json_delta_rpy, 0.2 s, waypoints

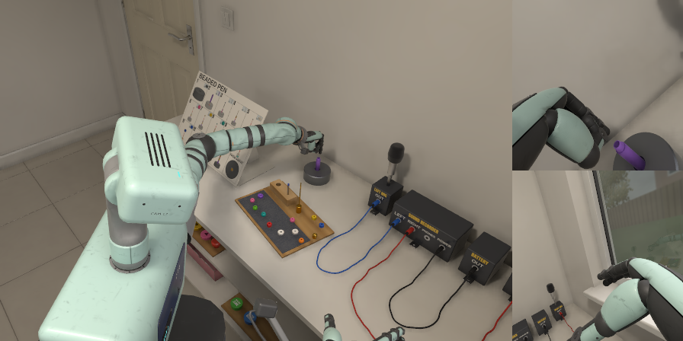R 434 -111 438, 36 82 -44, 93 -30 21, 81, tips 13 -10 103, 18 89 104, 3 90 105. L 413 775 118, 29 17 -94, -66 -68 -33, 0, tips 19 -38 68, 15 -41 105, 5 -37 64. Base. Camera 318 -456 981, -8 78 -62, 99 10 0

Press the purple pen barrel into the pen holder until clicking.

{"right": {"position": {"x": -0.1, "y": 0.0, "z": 0.0}}, "left": {"position": {"x": -2.0, "y": 0.7, "z": -9.2}, "thumb": {"thumb_x": -1.0, "thumb_y": 1.0, "thumb_z": 0.0}, "index": {"index_x": 0.1, "index_y": 1.0, "index_z": -0.7}, "middle": {"middle_x": 0.3, "middle_y": 0.4, "middle_z": -0.5}}, "base": {"forward": 0.1, "left": -0.1, "turn_left": 0.0}}
